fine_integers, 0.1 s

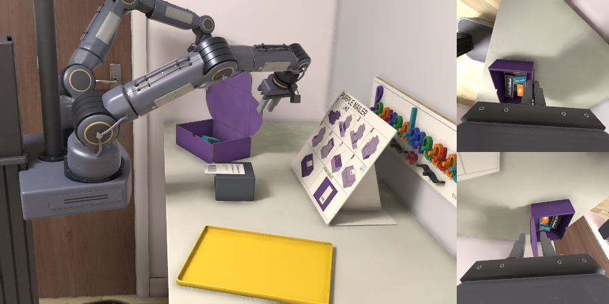R 625 -35 1047, -10 57 -82, -98 -17 1, 30. L 556 305 1038, 4 -25 -97, 98 20 -1, 2. Base. Camera -141 -1544 1518, 37 86 -35, 93 -38 4
62475,-3475,104665,-20484,17226,6531,3017,55645,30532,103803,18613,22736,-2600,188,0,0,0

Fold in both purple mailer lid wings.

62551,-2800,103896,-20659,17072,6593,3017,55628,30536,103794,18630,22750,-2591,292,-2,8,3
